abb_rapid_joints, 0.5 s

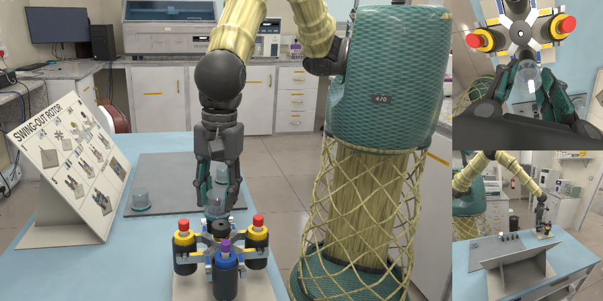R joints 132 6 4 83 -11 -49 -1, 871 -255 151, 1 -2 -100, 11 -99 2, 42. Torso joints 679. Camera 1387 5 475, -84 -40 -37, -43 90 1
MoveAbsJ [131.7,6.3,4.4,82.6,-11.2,-49.2,-0.8], vmax, fine, tool0;
g_MoveTo 41.8;
Set_torso [679.5];

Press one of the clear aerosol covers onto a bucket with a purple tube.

MoveAbsJ [131.5,6.2,4.4,82.0,-11.2,-50.2,-0.9], vmax, fine, tool0;
g_MoveTo 32.2;
